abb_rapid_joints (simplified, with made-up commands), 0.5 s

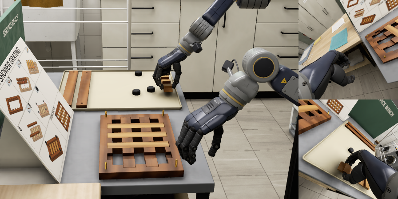R joints 105 88 -135 126 15 -35 71, 315 -349 918, 0 0 -100, 99 -15 0, 28, tips 15 25 124, 24 69 125, 6 68 125, -10 40 65, -21 39 58. L joints -94 -46 105 122 43 -87 17, 418 307 1025, 0 0 -100, -100 0 0, 41, tips 15 -19 124, 21 -75 125, 4 -75 125, -12 -75 122, -27 -78 109. Torso joints 657. Base. Camera 733 1140 1545, -21 -89 -41, -98 22 2
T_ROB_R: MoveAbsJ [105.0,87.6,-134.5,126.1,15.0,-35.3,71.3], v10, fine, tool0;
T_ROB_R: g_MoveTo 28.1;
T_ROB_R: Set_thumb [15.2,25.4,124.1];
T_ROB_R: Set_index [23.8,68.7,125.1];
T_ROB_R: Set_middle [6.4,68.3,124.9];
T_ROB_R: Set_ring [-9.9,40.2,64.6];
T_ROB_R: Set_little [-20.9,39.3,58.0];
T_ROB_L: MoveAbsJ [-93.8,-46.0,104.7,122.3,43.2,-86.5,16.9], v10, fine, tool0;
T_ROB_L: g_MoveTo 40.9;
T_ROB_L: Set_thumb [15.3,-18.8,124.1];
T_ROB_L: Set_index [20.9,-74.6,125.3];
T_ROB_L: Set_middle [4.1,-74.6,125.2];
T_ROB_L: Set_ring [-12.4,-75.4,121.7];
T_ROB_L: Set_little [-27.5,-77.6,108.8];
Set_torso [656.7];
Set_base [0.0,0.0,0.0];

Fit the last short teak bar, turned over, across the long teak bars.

T_ROB_R: MoveAbsJ [104.6,95.6,-130.2,130.5,22.3,-34.4,71.7], v80, fine, tool0;
T_ROB_R: g_MoveTo 13.1;
T_ROB_R: Set_thumb [15.8,37.0,121.6];
T_ROB_R: Set_index [22.9,63.5,124.3];
T_ROB_R: Set_middle [6.2,62.6,123.2];
T_ROB_R: Set_ring [-9.8,40.0,58.8];
T_ROB_R: Set_little [-20.8,39.0,54.1];
T_ROB_L: g_MoveTo 41.1;
T_ROB_L: Set_thumb [15.4,-18.4,124.2];
T_ROB_L: Set_index [20.9,-75.1,125.4];
T_ROB_L: Set_middle [4.1,-74.6,125.4];
T_ROB_L: Set_ring [-12.5,-75.2,121.7];
T_ROB_L: Set_little [-27.4,-77.4,108.8];
Set_base [-0.1,0.0,0.0];
